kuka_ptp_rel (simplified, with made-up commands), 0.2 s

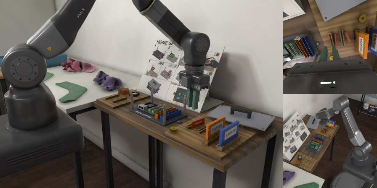R joints 16 51 80 0 49 -11, 564 -211 94, 0 1 -100, -9 -100 0, 16. Torso joints 485. Base. Camera -114 -820 446, 56 76 -32, 80 -60 -2

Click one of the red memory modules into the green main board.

PTP_REL {A1 1.95, A2 2.41, A3 -2.22, A4 0.31, A5 0.17, A6 -5.15}
